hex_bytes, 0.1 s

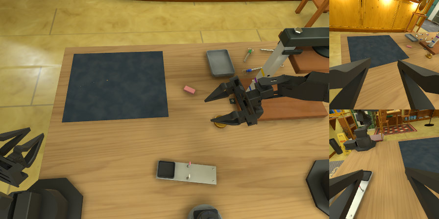R 155 528 284, -90 40 -17, -15 9 98, 66. L -297 469 176, 41 42 81, 91 -15 -38, 43. Camera 1472, 3 88 47, 100 -3 0

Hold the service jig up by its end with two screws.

80A7C781783C7D173E00081E8137FA8307D87269AE
